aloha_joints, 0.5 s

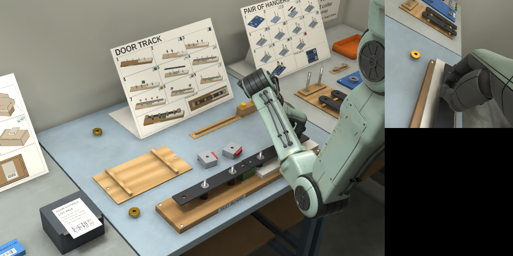R joints 7 10 104 -39 -106 73, 532 -181 930, 2 -1 -100, -6 -100 1, 0, tips 32 59 141, 30 67 148, 8 81 149, -13 52 68. Torso joints 736. Base. Camera -394 662 1812, 71 -41 -57, -48 -88 4
[0.120, 0.178, 1.810, -0.684, -1.849, 1.280, 0.00, 0.032, 0.059, 0.141, 0.030, 0.067, 0.148, 0.008, 0.081, 0.149, -0.013, 0.052, 0.068, 0.736, 0.000, 0.000, 0.000]

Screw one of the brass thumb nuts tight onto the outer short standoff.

[0.108, 0.187, 1.794, -0.695, -1.909, 1.337, 0.00, 0.027, 0.073, 0.134, 0.027, 0.053, 0.142, 0.007, 0.058, 0.141, -0.013, 0.052, 0.068, 0.736, 0.000, 0.000, 0.001]
